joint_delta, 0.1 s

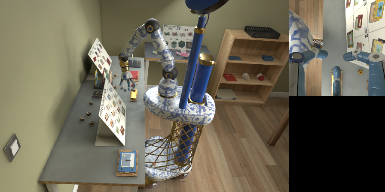R joints 5 22 -4 127 27 55 -7, 342 49 177, -28 40 -87, 87 -29 -41, 38, tips 0 -32 136, 21 12 131, -21 12 132. Torso joints 594. Base. Camera 67 1292 1060, 10 -80 -59, -98 -17 7

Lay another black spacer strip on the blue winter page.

R525522482458444488438503t500502497i503502501m497502501
